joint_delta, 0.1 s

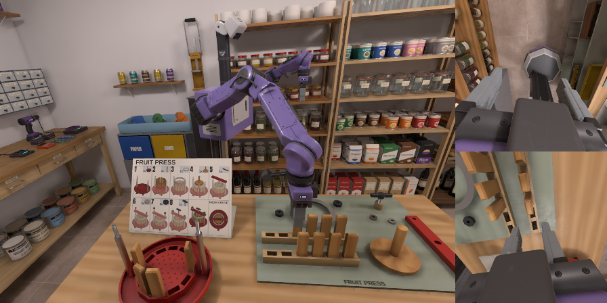R joints 122 6 -37 72 52 -70 -49, 547 -496 187, -1 0 -100, 40 -92 0, 36. L joints 159 75 49 121 -15 -132 104, 375 321 382, 0 0 -100, 22 -97 0, 94. Torso joints 836. Base. Camera 642 -1009 625, -48 78 -40, 87 49 -7

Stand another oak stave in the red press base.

R449508520446502506529500 L501500500501501499502500 B500500500
